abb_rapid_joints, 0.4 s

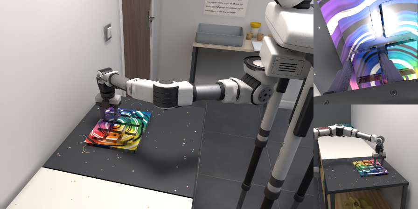R joints -32 93 101 70 83 81 52, 868 -29 36, 0 -1 -100, -100 -1 0, 55. Torso joints 639. Base. Camera 438 934 749, 17 -83 -52, -98 -22 3
MoveAbsJ [-31.8,93.1,100.9,70.1,83.0,80.7,52.1], vmax, fine, tool0;
g_MoveTo 54.9;
Set_torso [639.1];
Set_base [0.0,0.0,0.0];

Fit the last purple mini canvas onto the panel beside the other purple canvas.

MoveAbsJ [-32.0,96.5,98.6,71.1,80.8,83.9,51.3], vmax, fine, tool0;
g_MoveTo 89.9;
Set_base [-0.2,0.0,0.0];
